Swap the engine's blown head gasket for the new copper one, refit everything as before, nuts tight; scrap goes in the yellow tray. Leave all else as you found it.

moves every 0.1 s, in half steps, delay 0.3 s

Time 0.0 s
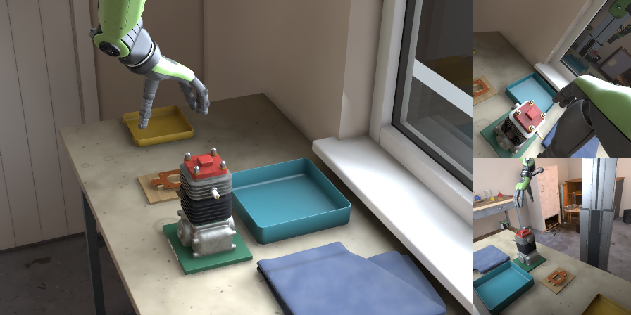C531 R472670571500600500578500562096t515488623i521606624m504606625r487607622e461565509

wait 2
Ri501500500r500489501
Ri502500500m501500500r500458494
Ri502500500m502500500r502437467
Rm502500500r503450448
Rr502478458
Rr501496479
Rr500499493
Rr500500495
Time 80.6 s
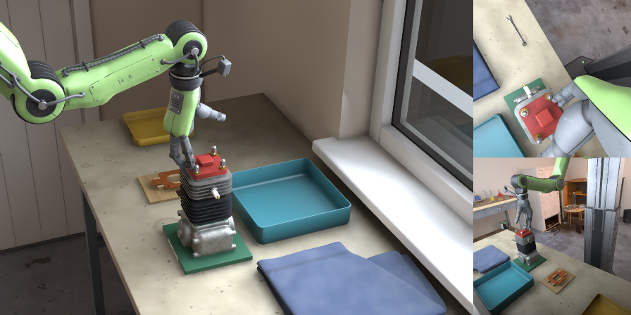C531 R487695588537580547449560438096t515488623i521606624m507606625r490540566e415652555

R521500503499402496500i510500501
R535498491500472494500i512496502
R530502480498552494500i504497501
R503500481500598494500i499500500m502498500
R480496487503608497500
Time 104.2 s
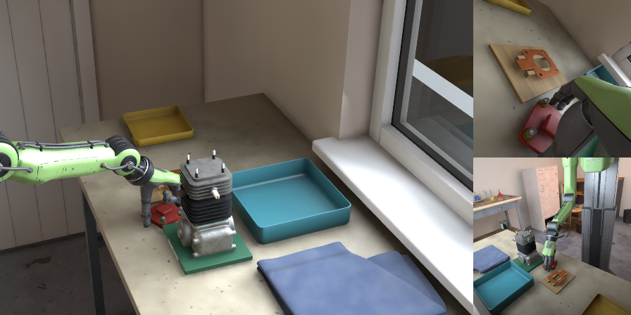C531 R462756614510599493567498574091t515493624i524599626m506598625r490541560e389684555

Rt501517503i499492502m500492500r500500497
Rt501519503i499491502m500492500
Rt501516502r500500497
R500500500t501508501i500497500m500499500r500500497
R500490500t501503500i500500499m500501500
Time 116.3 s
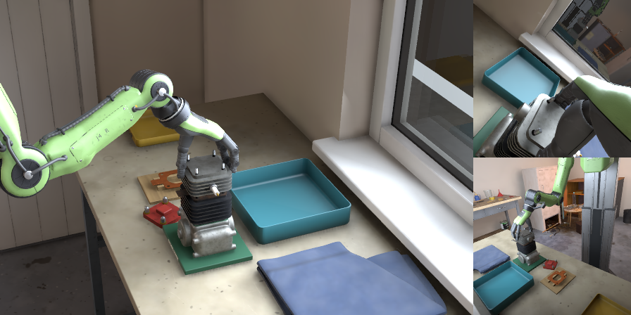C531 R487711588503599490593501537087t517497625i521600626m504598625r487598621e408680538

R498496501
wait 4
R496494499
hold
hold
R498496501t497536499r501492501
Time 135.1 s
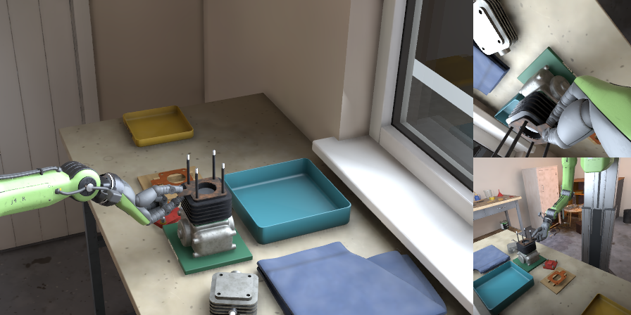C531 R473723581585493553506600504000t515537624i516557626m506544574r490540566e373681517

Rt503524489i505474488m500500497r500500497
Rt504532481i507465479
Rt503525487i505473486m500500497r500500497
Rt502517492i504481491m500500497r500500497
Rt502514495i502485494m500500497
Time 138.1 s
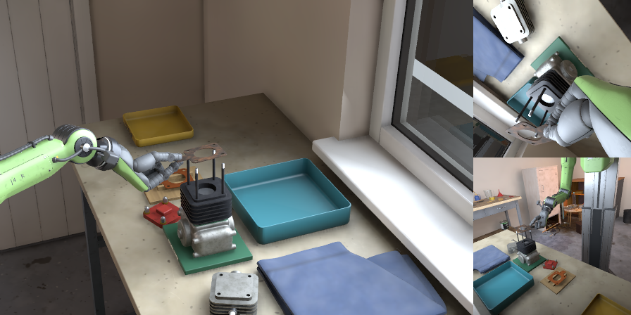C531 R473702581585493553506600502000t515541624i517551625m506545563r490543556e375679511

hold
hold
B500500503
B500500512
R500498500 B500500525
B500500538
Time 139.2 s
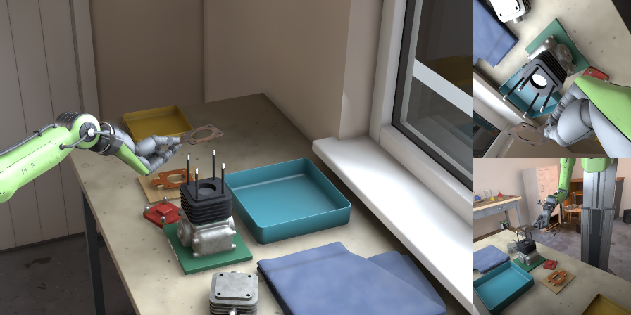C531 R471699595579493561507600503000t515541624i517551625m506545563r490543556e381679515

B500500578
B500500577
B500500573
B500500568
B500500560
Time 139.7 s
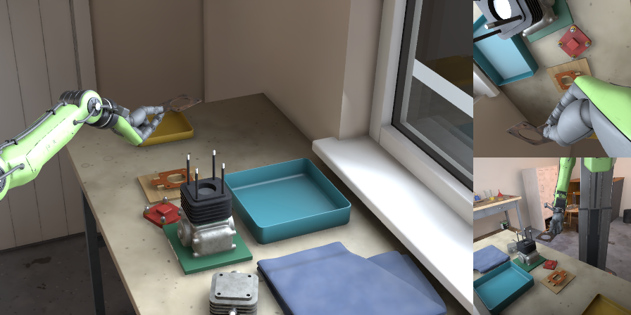C531 R459699630559493580506600505000t515541624i517552625m506546562r490544555e393679528

B500500550
B500500539
R501500498 B500500526
B500500513
R501500496
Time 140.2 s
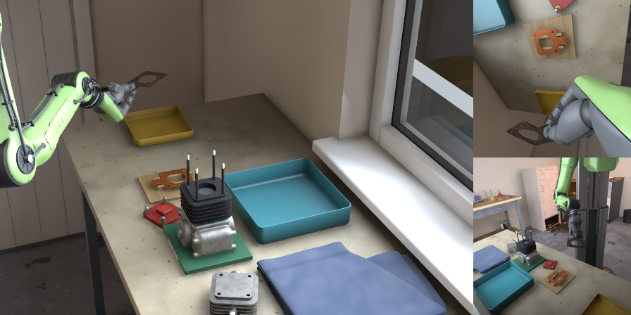C531 R441699656539493592504600506000t515541624i517552625m506546562r490544555e401679542

hold
hold
hold
R504510515498502501500
R511522532494504502500
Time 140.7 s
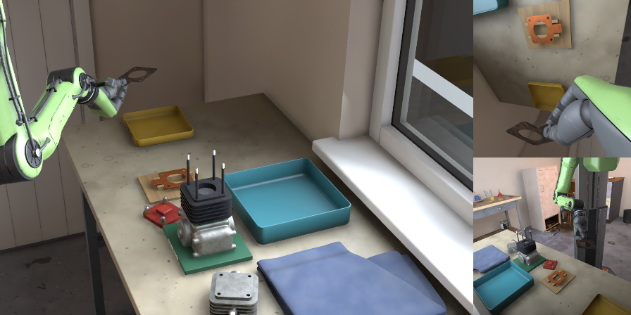C531 R437699660534493594504600506000t515541624i517552625m506546562r490544555e403679544

R516532552492506502500
R516540566489506505500
R513544579488506507500t504517493i503483493m500499501r500499501
R509546587486504510500t504520492i504480491
R507546589486504510500t504523489i504476488
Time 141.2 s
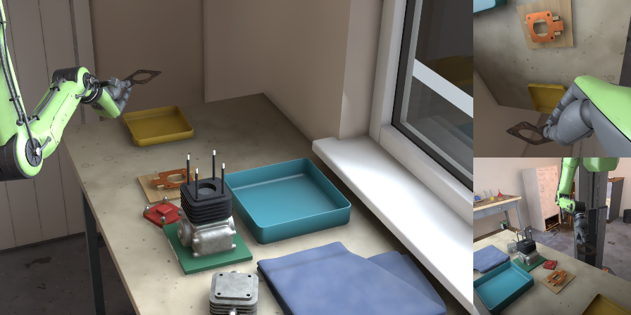C531 R439704666537496593503600503000t515541624i517552625m506546562r490544555e401681552

R507548589484504510500t505526487i505474486
R507548587485502512500t506529485i506471484
R505548581483502513500t507532482i507469481
R503548572483502513500
R503548564482502511500
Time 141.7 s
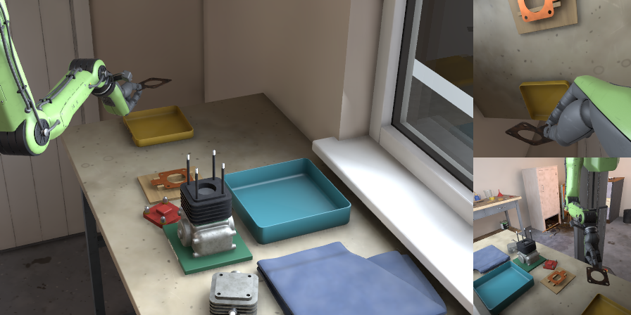C531 R442717688540511591495599491000t515541624i517551625m506545563r490543556e399684580

R501548549482502511500i507469482
R499550535482502509500
R497554519482502509500
R498554509482502509500
R498548501483502507500
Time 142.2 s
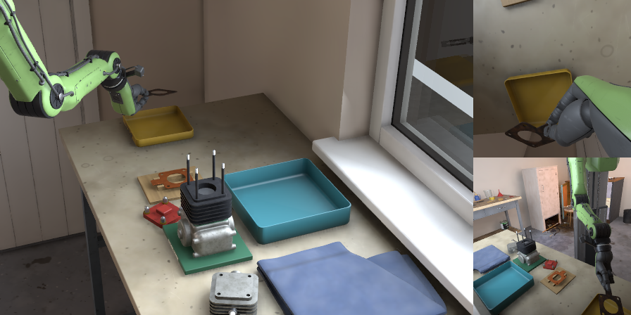C531 R443730707540528587485596476000t515542623i517551625m506545563r490543556e402677606

R497538497487500506500
R494528493491500505500
R496518493493500504500t506528486i506471484
R497510495t506525488i506474486m500500499
R500502500498500501500t505517493i504481492m500501499r500501499
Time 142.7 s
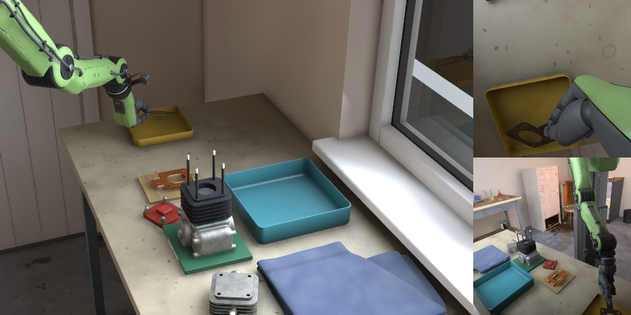C531 R443743709539542582478591463000t515542623i517551625m506545563r490543556e405668621

Rt504514495i502485494
hold
R499500498t503511496i502489496
Rt501504499i501496499
Rt500499500i500501500
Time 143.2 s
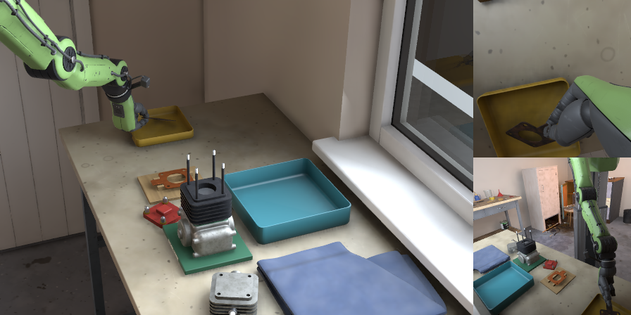C531 R442747708538547580477588459000t515541624i517552625m506545562r490543555e406665623

Rt500498500i500502500
Rt500498499i499503499
Rt500498499i498508501
Rt500489500i498516499m500499505r500498505
Rt500490501m500499504r500499506
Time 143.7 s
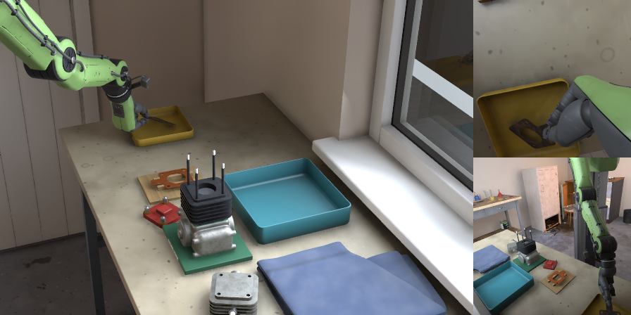C531 R442747708538547580477588459000t515538624i517552626m506546562r490544555e406666623

Ri499507499m500499505r500497508
Ri500501500m500498505r500498506
Rm500498505
Rm500500503r500500503
Rm500500502
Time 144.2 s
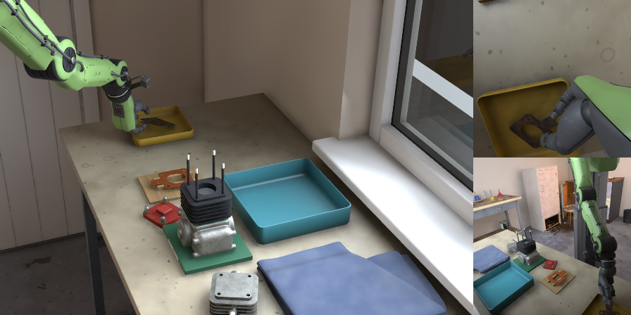C531 R442747708538547580477588459013t515528624i515568625m506545566r490542561e406666623

Rm500500502r500500501
Rm500500502
R500500500498500501500t500496500i500503500m500500502
R495496495494500502500t500492500i500507500m500501502
R491492490489500505500i500506500
R486486485483500507500
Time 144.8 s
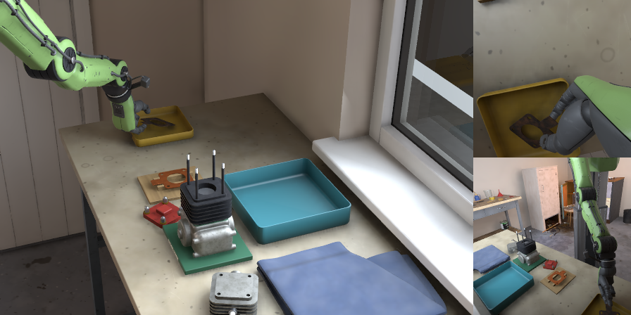C531 R442747708538547579477588459013t515527625i515568625m507543572r490540566e406666623

R485474483481500507500
R483454482479500508500
R482436480481502507500
R475428476484506509500
R466434468484510510500
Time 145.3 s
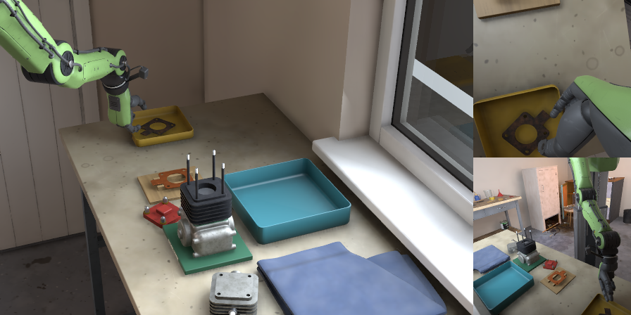C531 R440744705536557574473582450024t515519625i515574626m507544574r490540566e405667622

R448466452483516515500
R433500437482522517500
R427520428482524517500
R429524428481522515500
R436522432481520513500
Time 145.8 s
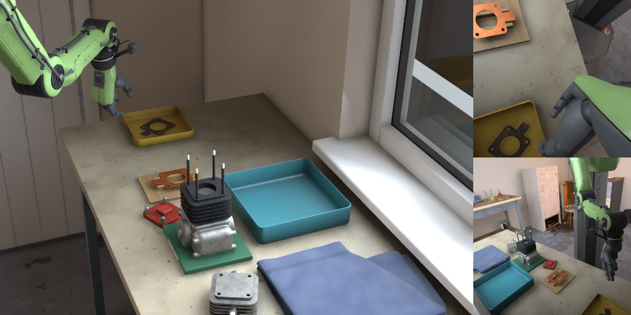C531 R431729696535571561462570440025t515519625i515574626m507544574r490540566e400672616

R442516439485518512500
R454510452488514509500
R468506467491510506500
R483502484495506503500
R495502495
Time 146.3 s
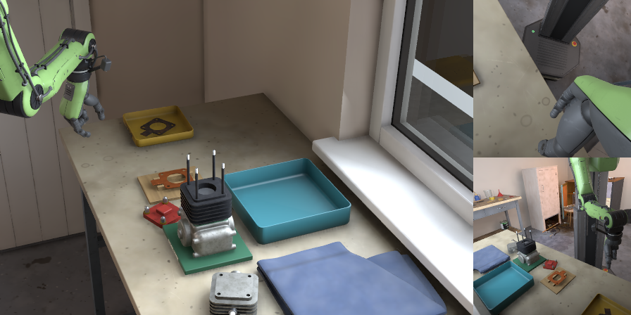C531 R414735677535584542442554439025t515519625i515574626m507544574r490540566e391678606

hold
hold
hold
B501500492
B503500478
R502500499 B505500461
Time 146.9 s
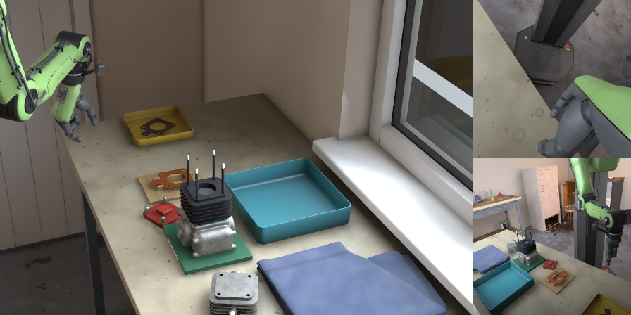C531 R410736673534587537438550440025t515519625i515574626m507544574r490540566e388679604

B507500446
R501500498 B509500436
R501500498 B510499430
B510499428
B509499430
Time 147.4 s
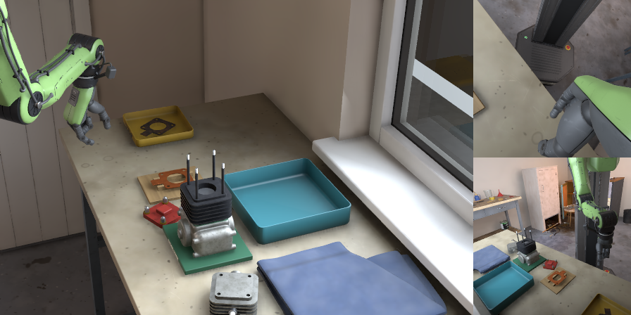C531 R421736667538586533432550446025t515519625i515574626m507544574r490540566e392679601

B508499436
B507500446
B506500459
B504500475
R499500502
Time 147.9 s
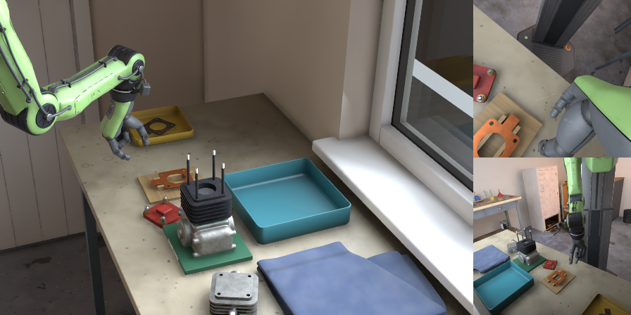C531 R445736648545587522421550465025t515519625i515574626m507544574r490540566e401679591

hold
hold
hold
hold
R502510501498498501500
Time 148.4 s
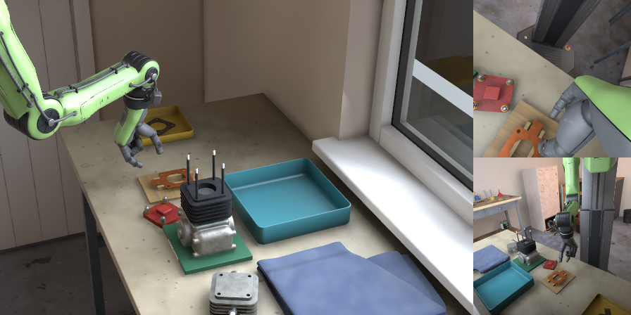C531 R452736641546587519418550472025t515519625i515574626m507544574r490540566e403679588

R505522503
R509532504496496501500
R511538503494494502500
R511540503
R509540502496496501500
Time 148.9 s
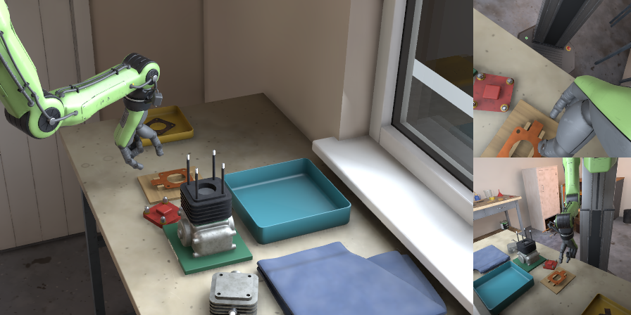C531 R452737641546587519418549471025t515519625i515574626m507544574r490540566e404679589

R507532502
R505522503498498501500
R510512506500498500500
R514504507500498500500
R519500509500496500500
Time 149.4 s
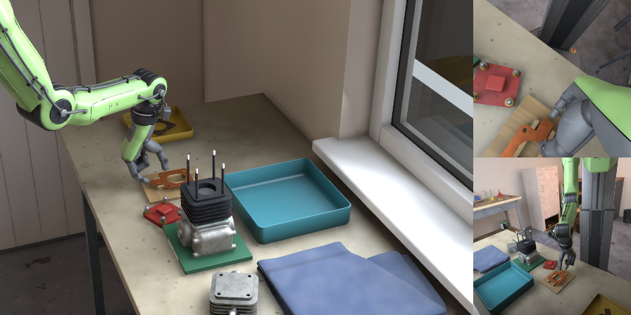C531 R455748641544588517419547466025t515519625i515574626m507544574r490540566e409676592

R521500509498496501500
R523500510
R523500510499498498500
R523498510499496498500
R523498510
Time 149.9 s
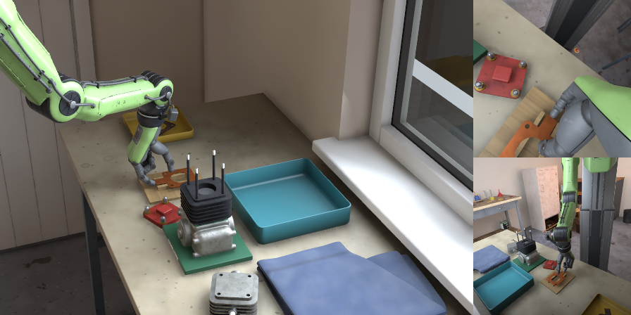C531 R459750643544588517420547463025t515519625i515574626m507544574r490540566e414673596

R523500510498498501500
R523500510498498501500
R522500511500496500500
R519498509
R514498505503502497500
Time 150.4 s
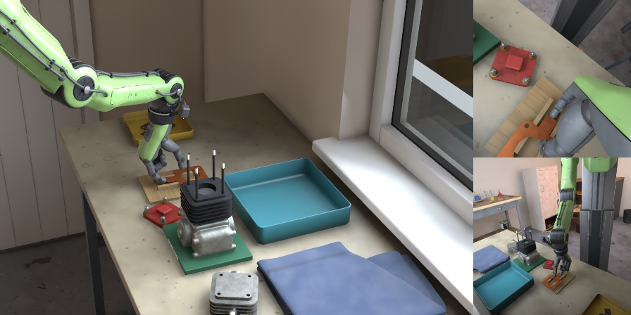C531 R465750646544588517421547461025t515519625i515574626m507544574r490540566e421667601

R509496502505506495500
R504496499
R507494502501502498500
R509496502
R509496504
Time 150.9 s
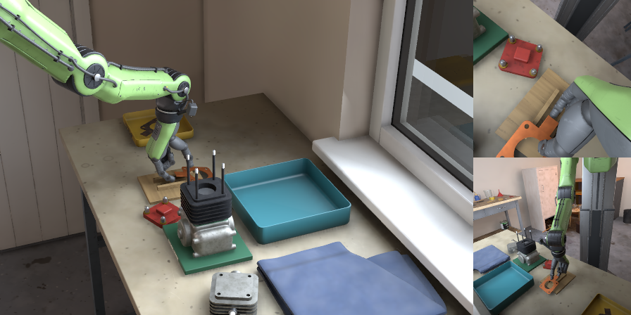C531 R470750648546587518422549461025t515519625i515574626m507544574r490540566e424664604

hold
hold
hold
hold
R503502503503498497500
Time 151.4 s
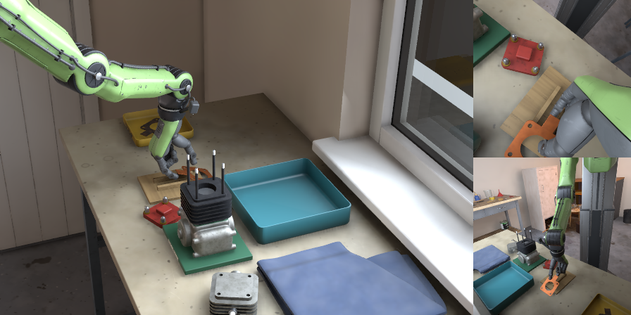C531 R471748648547586518422550462025t515519625i515574626m507544574r490540566e425663604

R506502509507496494500
R508502506507498494500
R505500503507500494500
R502500499
hold
hold
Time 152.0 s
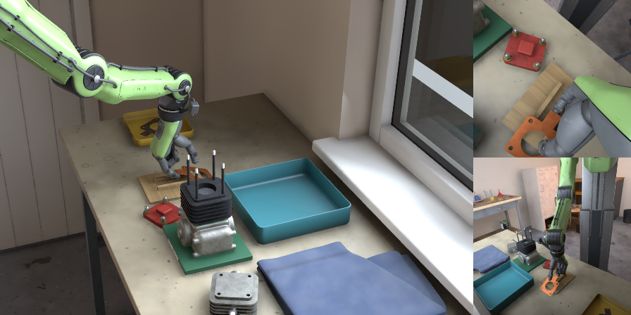C531 R473748650549584522424554463025t515519625i515574626m507544574r490540566e424664603

hold
R498500499505502495500t500507500i500494500
R495498495512500491500
R492496492513496488500t500506500i500494500
R492496494513492488500t500505500i500494500
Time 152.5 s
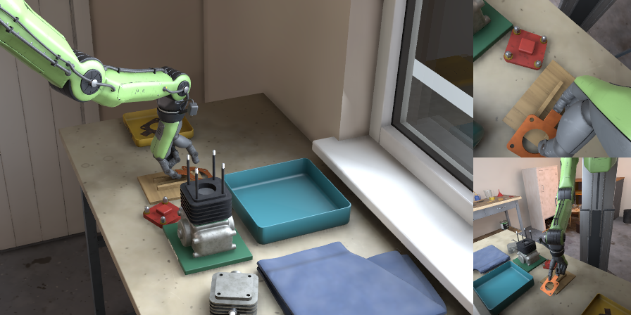C531 R473748650551583523425556465024t515519625i515574626m507544574r490540566e423665602

R495498495511490489500t500505500i500494500
R495500497511486489500t500505500i500494500
R495498497511486489500t500505500i501493500
R495500495509486487500t500505500i501493500
R495500495509486487500t500505500i501493500
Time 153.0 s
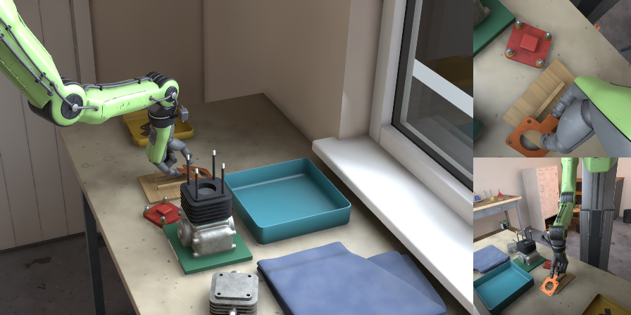C531 R471747649557574535433567468010t515529625i515565626m507544574r490540566e415674592

R497500495509486487500t500505500i501493500
R497500495509488487500t500505500i501493500
R497500495509490487500t500505500i501494499
R497502497511492487500t500505500
R497502497511496489500t500507497i501491497
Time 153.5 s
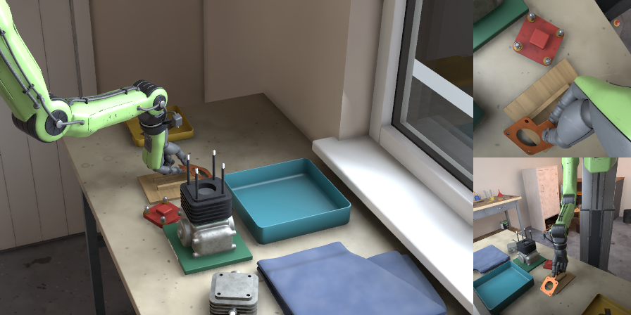C531 R470747648559564549446577466000t515537625i516556627m507544574r490540566e408679585

Rt502520491i504478490m500500497r500500498
Rt504530484i507467482r500500497
Rt504533482i507466480m500500497r500500497
Rm500500497r500500497
Rm500500497r500500497
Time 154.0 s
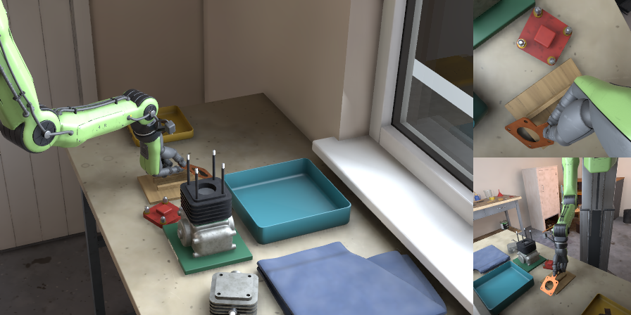C531 R470747648562555556454583470000t515540624i517550625m507544573r490540565e403682579

Rm500500497
Rm500500497r500501497
hold
R500496500503500497500t506531483m500500497r500501497
R500488500508500492500
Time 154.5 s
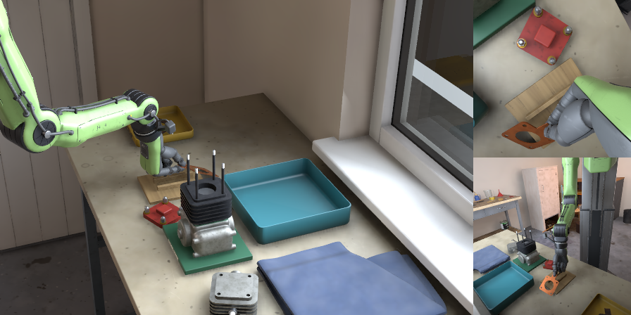C531 R470747648562555556454583470000t514541624i517550625m507544568r490540561e403682579

R498482499513500488500
R497476497518500483500m500501498r500501498
R498468499525500477500
R498460499530500473500
R498458499532502473500
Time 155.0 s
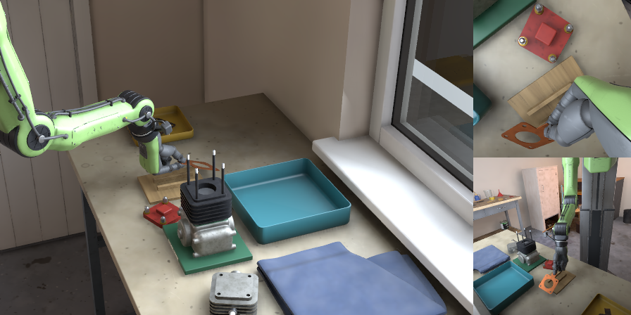C531 R470744648565547560459588476000t514541624i517550625m507544564r490542557e401683577

R499460498532502473500
R499468498527500476500
R499476498518500483500
R499484498511500489500
hold
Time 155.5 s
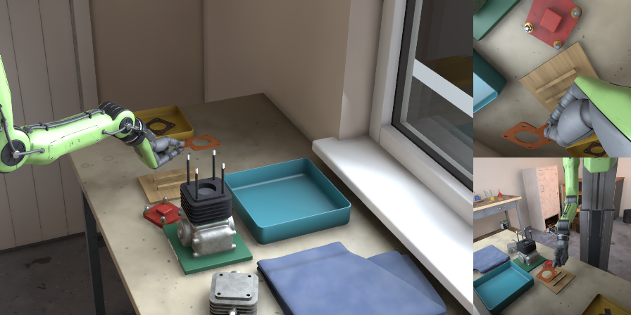C531 R470733648573517567479598499000t514541623i517550625m507545563r490543555e391685566

hold
hold
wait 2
R503488489504504499500
R506476476508506500500
R508462461512510499500
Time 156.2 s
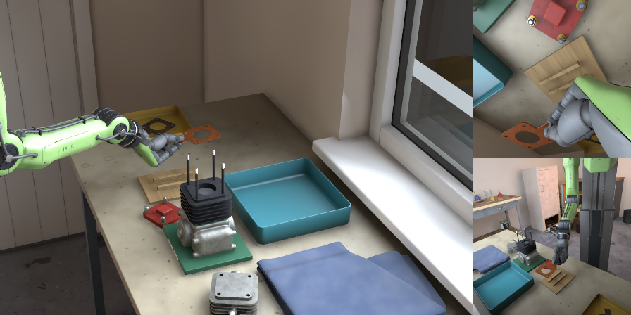C531 R470729648573504568487599508000t514541623i517550625m507545563r490543555e389685563

R510450452516512498500
R509440442518512497500
R510438437518512499500
R511438433516512500500t507531483r500501500
R512440430514508498500
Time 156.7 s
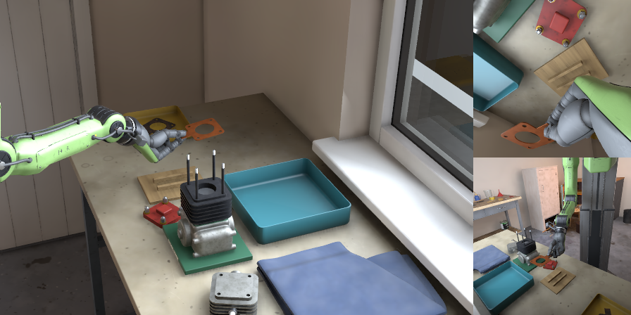C531 R472720638579497562489598519000t514541623i517550625m507545563r490543555e387685555

R514444428512506499500
R515450424508504500500
R515456424
R515462426498498501500
R515470432492498502500
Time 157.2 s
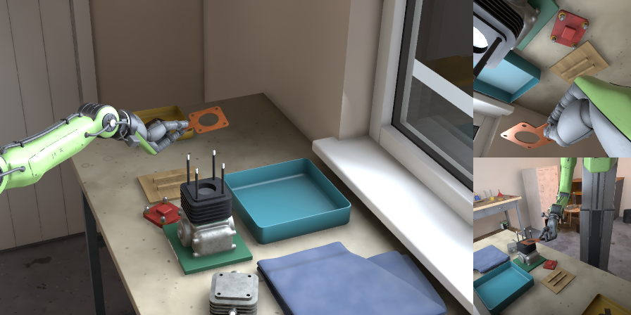C531 R474704620583489554491594532000t515541624i517550625m507545563r490544555e389681534

R514476436489498505500
R513484441485498506500
R512490443481498505500
R509492448481500505500
R508494454483500505500
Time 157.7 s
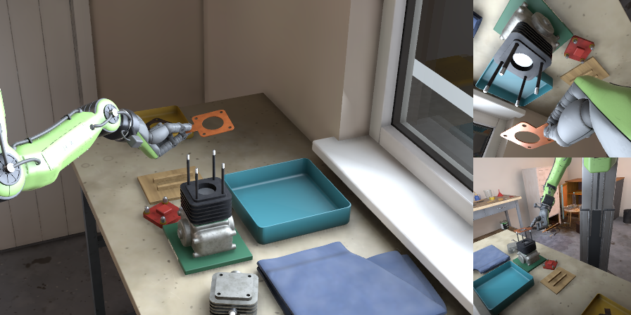C531 R477696601583495556487596526000t515541624i517550625m507545563r490544555e405665508

R506496467486500504500
R503496481490500503500
R502498491
hold
R500500500
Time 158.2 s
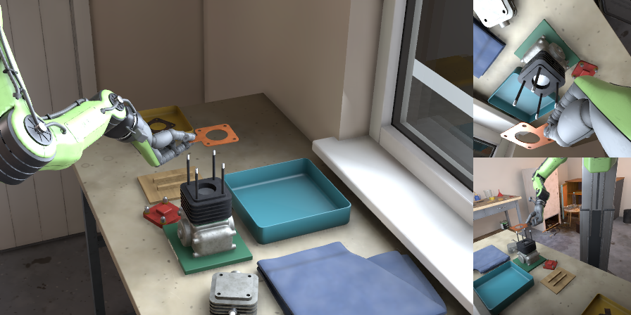C531 R479695589582507557483598512000t515541624i517550625m507545563r490544555e422645496

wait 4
R498498501
hold
hold
hold
Rt508531483 B496500500
B486500499
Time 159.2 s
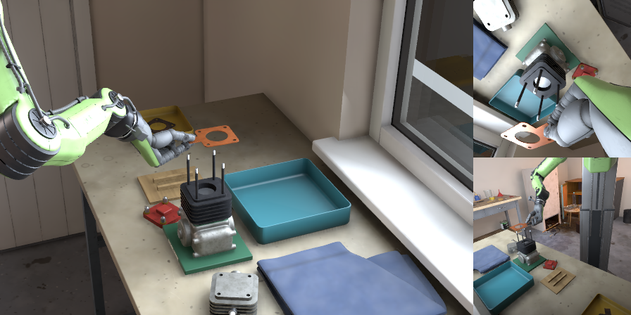C531 R479695588582509557482598510000t515541624i517550625m507545563r490544555e424642495

B477500499
B477500500
B487500501
hold
hold
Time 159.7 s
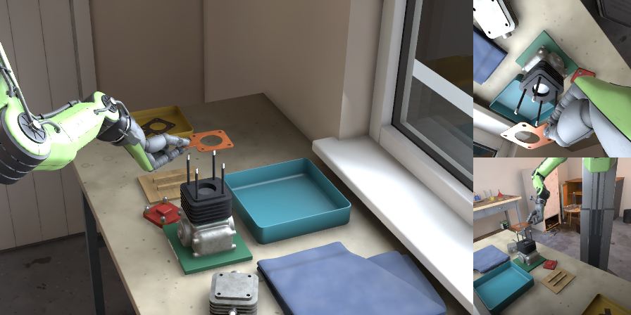C531 R475695583582509556482598510000t515541624i517550625m507545563r490544555e420642491

hold
hold
hold
R497498497
hold
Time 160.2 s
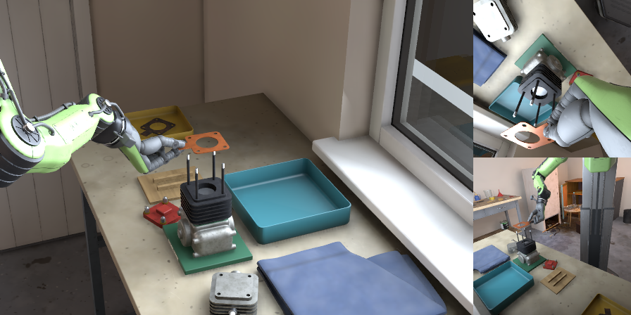C531 R474695582582509557482598510000t515541624i517550625m507545563r490544555e418642489

hold
R502510501
R500520500501500498500
R501530502501500496500
R499536504501498496500
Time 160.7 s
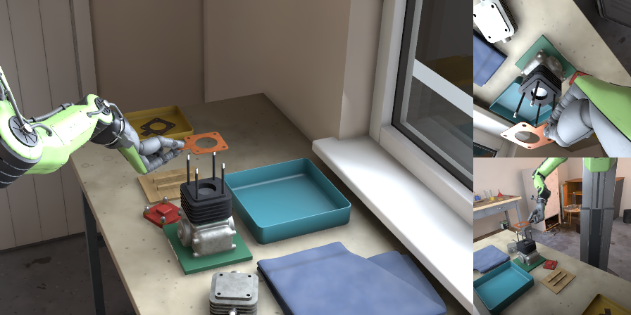C531 R474695582582509556482598510000t515541624i517550625m507545563r490544555e418642489

R500532506501498496500
R498524507
hold
R498504501
hold
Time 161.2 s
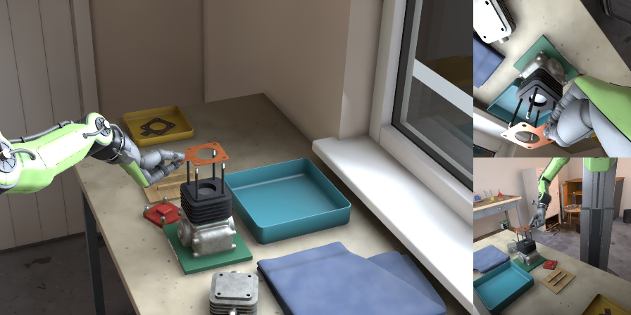C531 R474703582582506557486598511000t515541624i517550625m507545563r490544555e409652492

hold
R498500499
R497500495501500502500
R497500497
hold
hold
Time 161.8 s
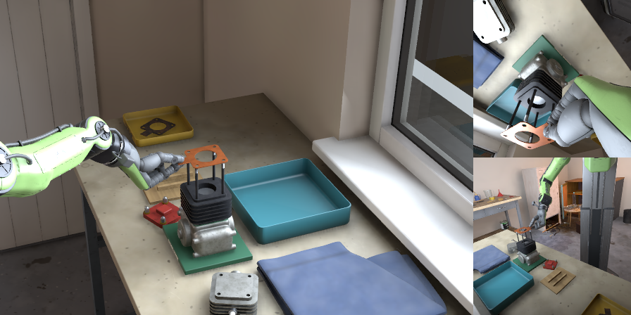C531 R474704582582506557486598511000t515541624i517550625m507545563r490544555e407654493

hold
hold
R500502500498500499500
R500506500
R500508500
R501508502
